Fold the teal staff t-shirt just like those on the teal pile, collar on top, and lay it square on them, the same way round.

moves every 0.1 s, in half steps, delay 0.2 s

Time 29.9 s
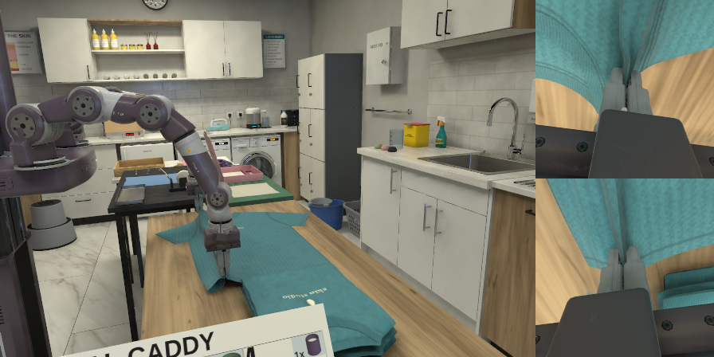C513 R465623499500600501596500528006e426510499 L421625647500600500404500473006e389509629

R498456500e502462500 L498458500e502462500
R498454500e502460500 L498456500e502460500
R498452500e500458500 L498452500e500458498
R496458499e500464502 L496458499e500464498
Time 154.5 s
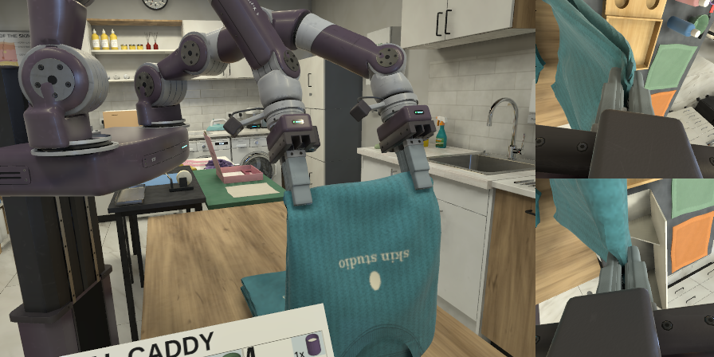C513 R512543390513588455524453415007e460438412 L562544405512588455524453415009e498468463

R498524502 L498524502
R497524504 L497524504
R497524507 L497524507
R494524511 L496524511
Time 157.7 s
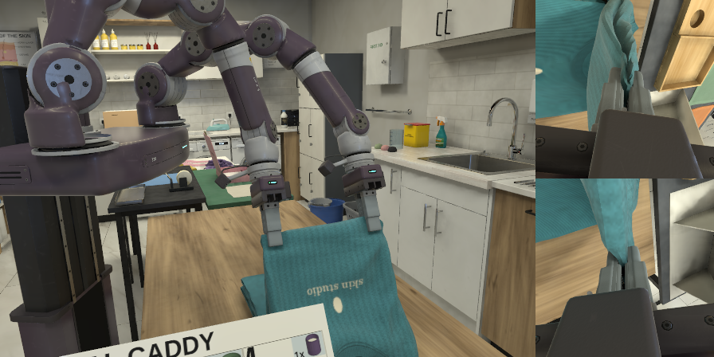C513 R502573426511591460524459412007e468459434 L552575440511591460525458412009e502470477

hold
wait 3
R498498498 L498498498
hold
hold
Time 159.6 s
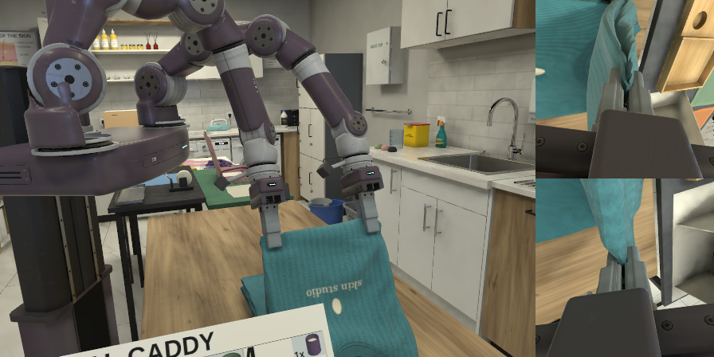C513 R501575427512591461525460412007e467460435 L552576441512591460525459412009e502470478

R492518523 L491516525
R491518525 L491518527
R489520526 L489520526
R488522530502500500500 L490520531502500500500
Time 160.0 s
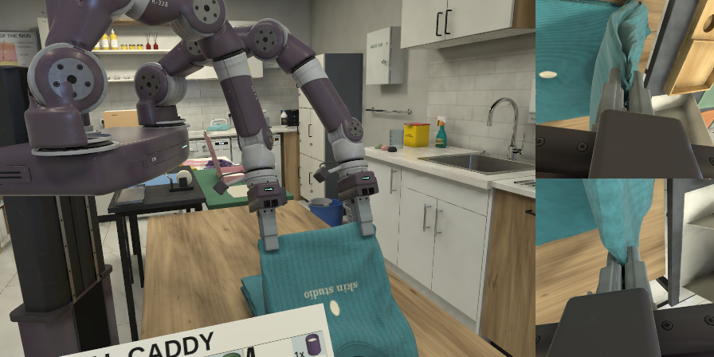C513 R500579432511592462525460412007e468464439 L550580447511591461525460412009e502472480

R488522530 L490522533
R488524532 L490524533
R488526532502500500500 L487526534502500498500
R487526534 L487526534
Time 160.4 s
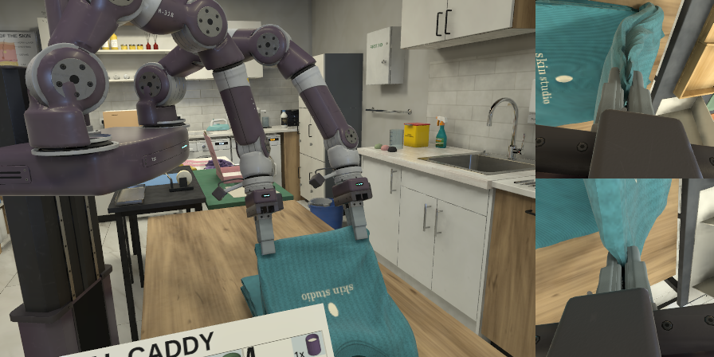C513 R498584439511592463525461411007e467468443 L548585453511592462525460412009e503474484

R487524534 L487526534
R487526534 L487526536
R487528534502500500500 L487526536502498500500
R487526534 L487528536
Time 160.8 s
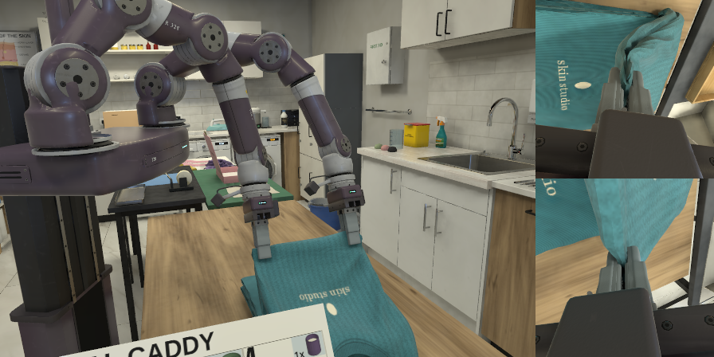C513 R496590447511592463525462411007e467474449 L546591461511592463525461411009e504478488

R487528534 L489528535502500500500
R489528535504500499500 L489526535
R487526534 L487526534
R488526532 L488526532502500498500e510520520
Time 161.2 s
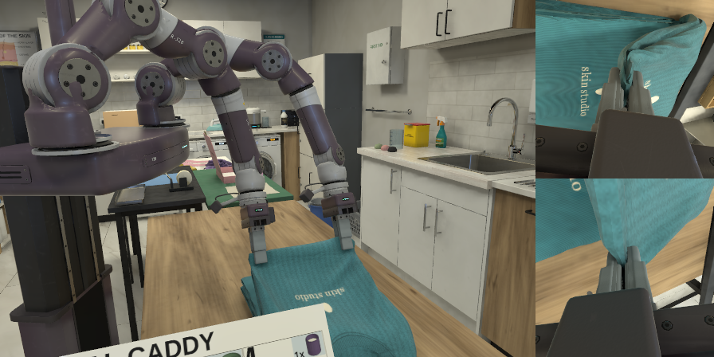C513 R493596455510593463525462411007e465481454 L544597469511593464526462411009e504483493

R488526532 L488526532
R488526530502498500500 L490524531502500500500
R490524529 L490524531
R488522528502500500500 L488522528502500500500
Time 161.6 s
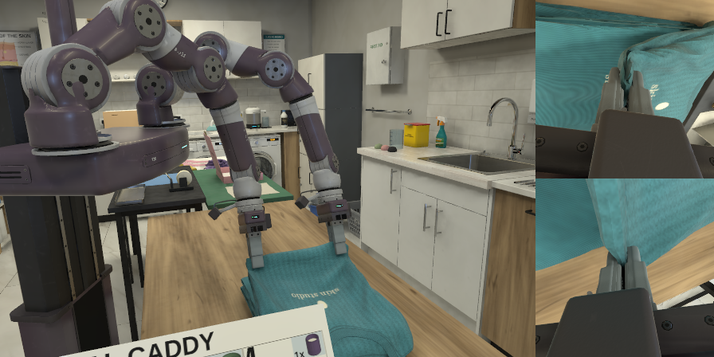C513 R491603462511593465525463411007e463488459 L541604477511593465526463411009e505487498

R488520528 L490518529
R489518524504500501500 L491518527
R492518523 L489518524502500500500
R492516523 L492514521
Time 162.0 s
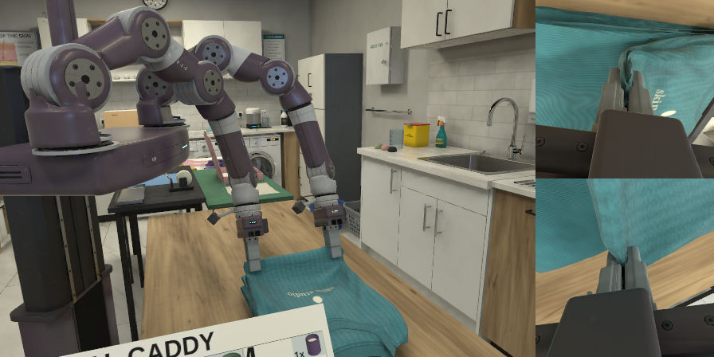C513 R489608469510593465526464410007e462495462 L540609483510593465526464410009e505491502

R492514521 L492512521
R493512517502500500500 L492512519502498500500
R493510515 L493510515
R494504509 L494504509
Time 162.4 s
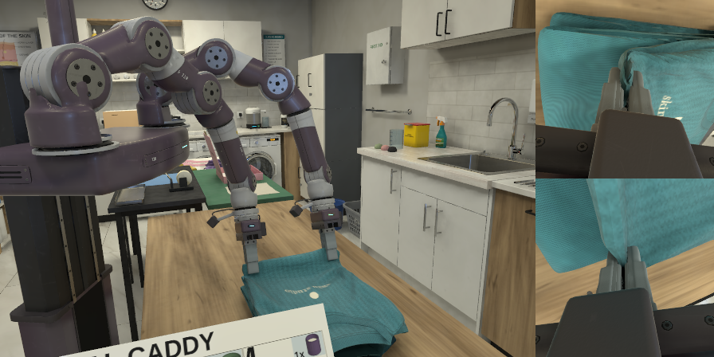C513 R488612475510594466526465410007e460499465 L538613489510593466526464410009e505495506

R496500501 L496500501
R496500497502500500500
L498498498
hold
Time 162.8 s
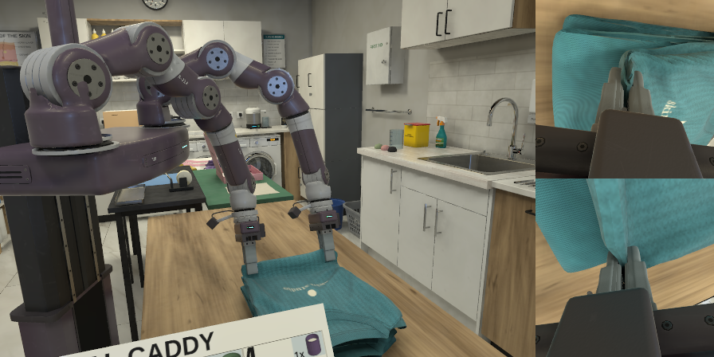C513 R487613477510594467526466410007e459501465 L537615491510594467526465410009e505496507

hold
R498498500
hold
hold
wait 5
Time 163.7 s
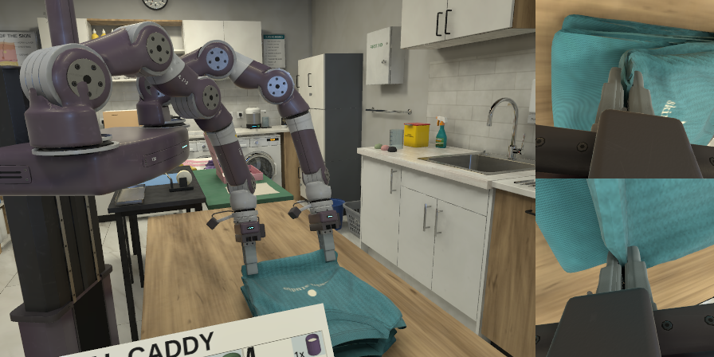C513 R487614477509594468526466409007e460501465 L537615491510594467526465410009e505496507

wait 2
Re508492512
Re515486519
Re515486517
Re512488514
hold
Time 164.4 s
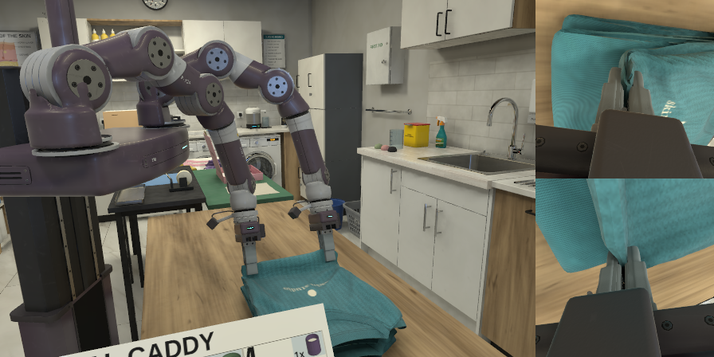C513 R487614477509594468526466409007e461500467 L537615491510594467526465410009e505496507

hold
R498498500 L498500502502502500500
R497500504498500500500 L495502503
R497504506 L495504505
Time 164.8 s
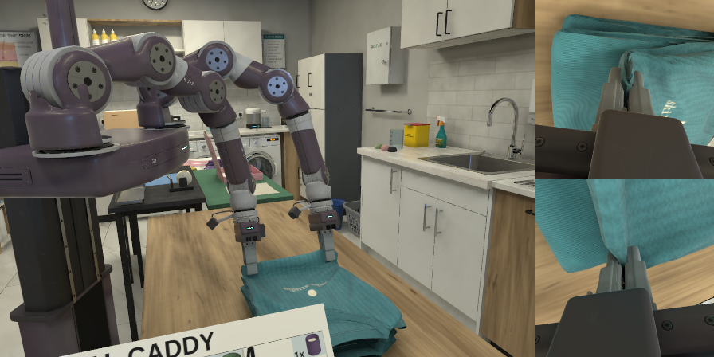C513 R487614477509594468526466409007e462498469 L537615491510594467526465410009e505496507

R497504507 L494504509
R494504509 L494504509
R494504511 L494504509
R494506511 L494506511
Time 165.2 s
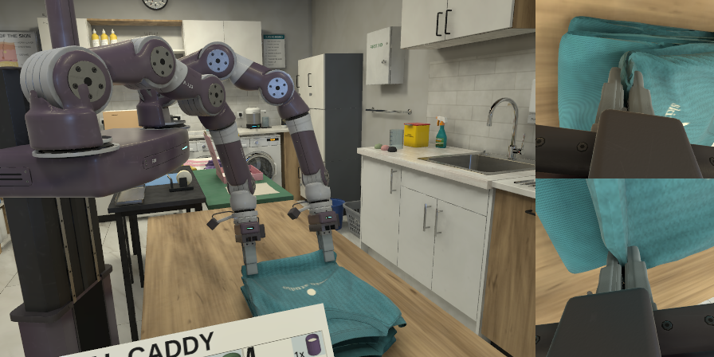C513 R487615479510594467526465410007e462500470 L537616493509594467526466410009e505497508

R496506511 L493506513
R496506511 L493506513
R494506511 L494506511
R494506511 L494506511
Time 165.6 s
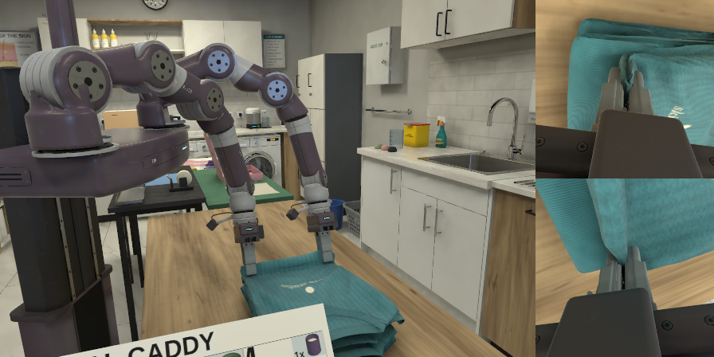C513 R486616481510594467526465410007e461503471 L536617495510594467526465410009e504499510

R495504513 L493506513
R495504513 L493506513
R494506511 L493508513
R496506509 L494508511
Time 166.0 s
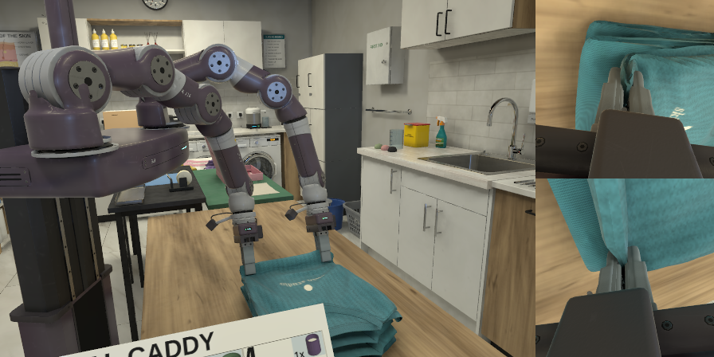C513 R485617484510594466526465410008e459505472 L536618498510594466525465410009e504500513

R496506509 L494508511504500501500
hold
hold
hold
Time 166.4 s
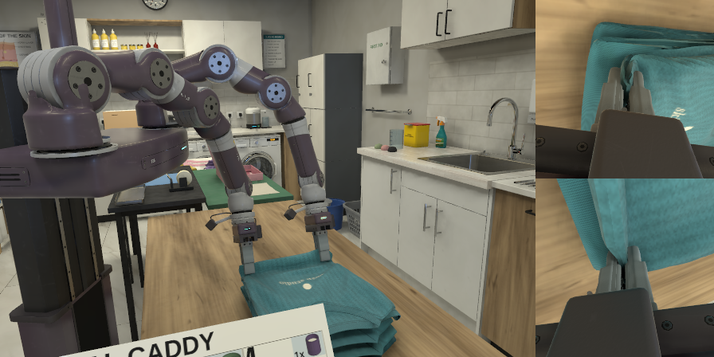C513 R485617485510593466526464410008e459507472 L535619499510593466525464410009e504500514

R497504504504500501500
hold
hold
R498506502
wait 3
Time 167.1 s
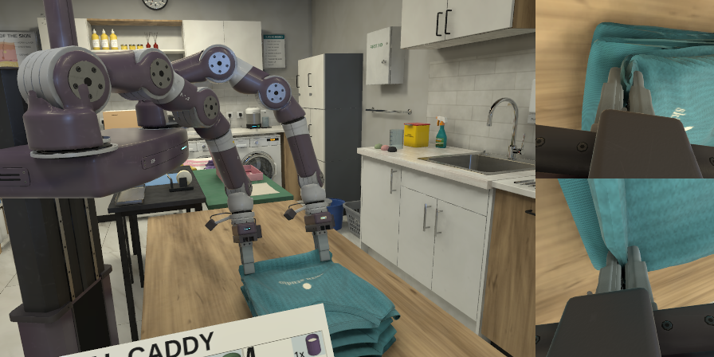C513 R485617485510594466526465410008e458507472 L535619499510593466525464410009e504500514

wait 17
R497496506502500500520 L495500507504498503519
R496490511502500500532 L493492513504498503531
R493490515504500503500 L493490517
R493488517506500503507 L493488515502500500506
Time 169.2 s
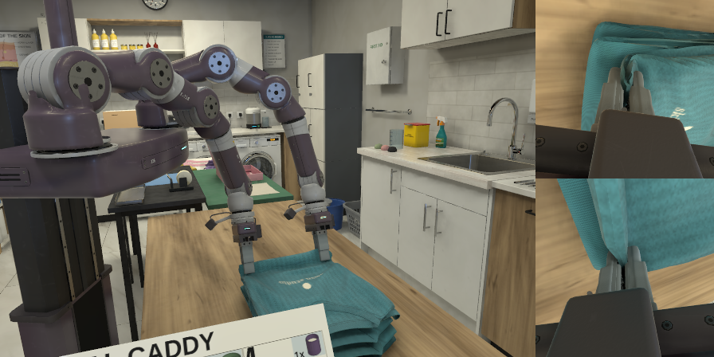C513 R485617486510594466526465410008e458506473 L535618500510593466525464410009e504500515

R493488517508500501500 L491486515502500500500
R490484519510500502505 L491482517502500500505
R490480520512500502500 L490478519
R492474521512500502510 L492474519500500500510
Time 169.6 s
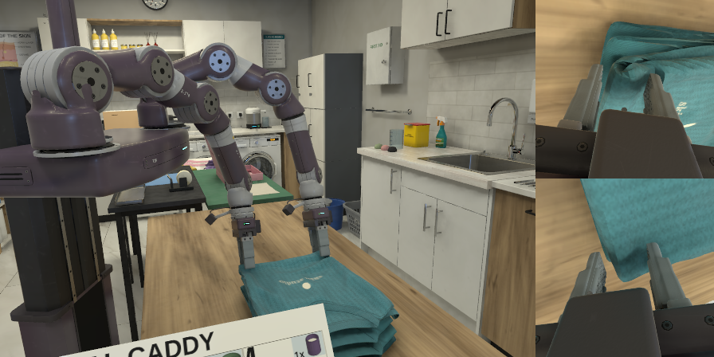C513 R484615490509595469526468409045e458504473 L534616504509594467526466410045e503497517

R494466521513500505500 L493466517
R493458517517500505515 L493456513500500502515
R493446513519500506500 L494446509
R496438511521502506519 L495438505502500500519
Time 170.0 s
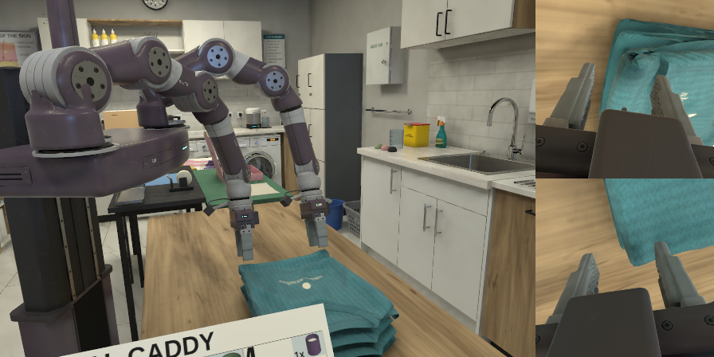C513 R482609495506597478527478406060e458497474 L532610508509594467526466410060e502491520

R497434507519502506500 L496434501
R497434506517500505500 L496432499
R497438504513500505500 L496438499
R498446502509500504500 L498446500
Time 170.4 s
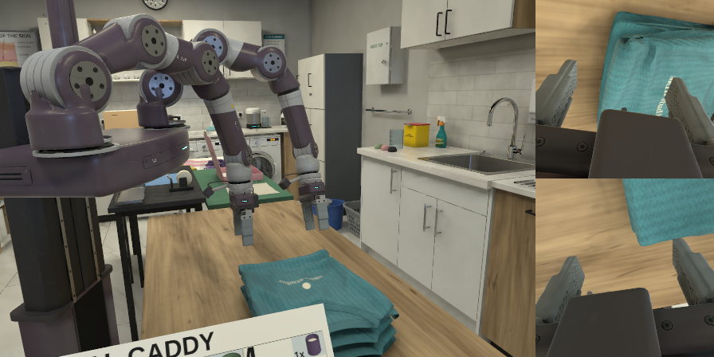C513 R481596498502600494527493404094e459481470 L532597510509594468526466410094e500479521

R498460500 L498458498
R498474500 L498472498
R498486500 L498486498
hold
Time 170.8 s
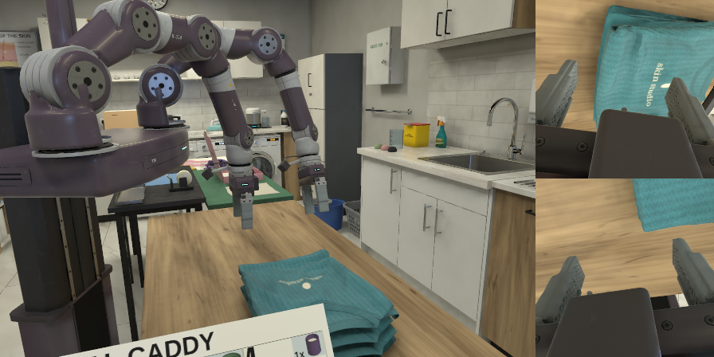C513 R481585499500600502528502404094e459470466 L532586511509594468526467410094e498468520

hold
hold
hold
hold
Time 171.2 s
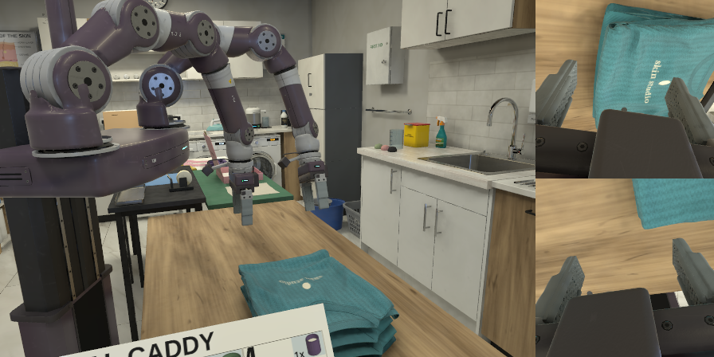C513 R481583499500600501528501404094e459468466 L532584510509594468526466410094e497467520

hold
L498498498
hold
hold
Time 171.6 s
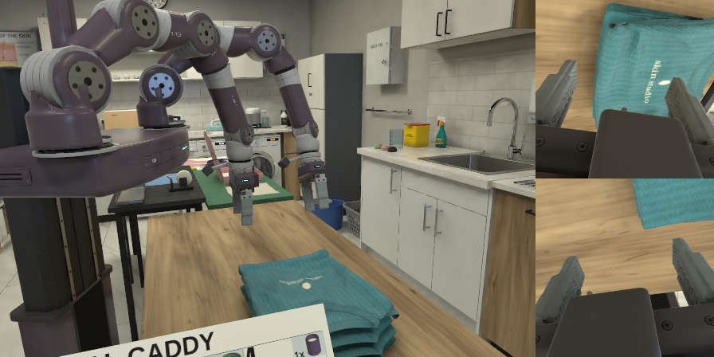C513 R481583499500600501528501404094e459468466 L532584510509594468526466410094e497467520

hold
hold
hold
hold
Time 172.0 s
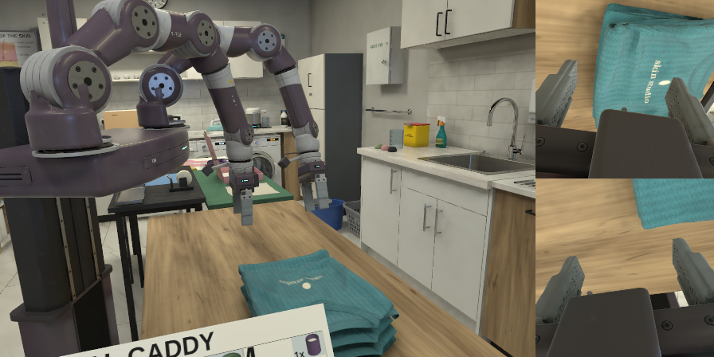C513 R481583499500600501528501404094e459468466 L532584510509594468526466410094e498467520

done
